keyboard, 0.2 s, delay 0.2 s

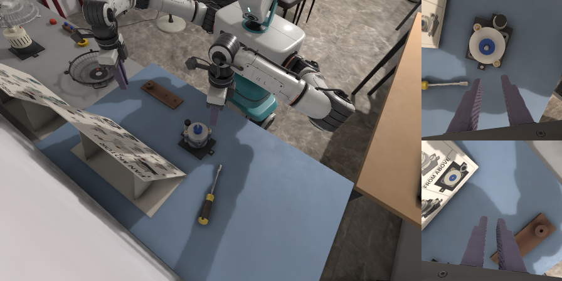R -284 599 599, 0 100 0, 0 0 100, 16. L 56 573 440, 0 100 0, 18 0 98, 32. Base. Camera 1715, 7 85 52, 100 -8 0

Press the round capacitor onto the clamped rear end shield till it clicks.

L> d36 f9 s19 q4 x1
